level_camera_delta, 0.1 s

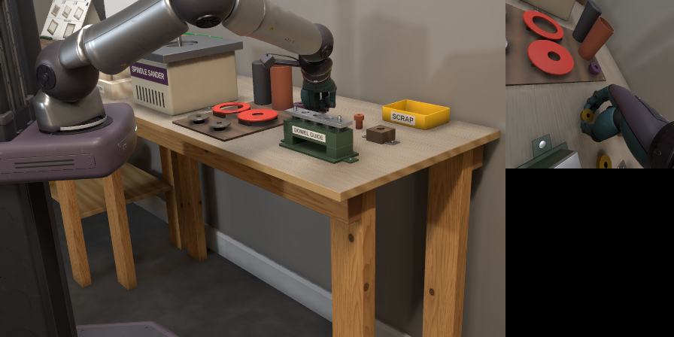R 113 405 1372, 0 100 0, 13 0 99, 21, tips 16 29 123, 24 66 125, 7 65 125, -10 40 63, -21 40 56. Base. Camera 421, -2 34 94, 100 6 0

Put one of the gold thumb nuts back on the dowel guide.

R500500500500500500485t502524491i498486496m499486494r500500498l500501499 B500500500
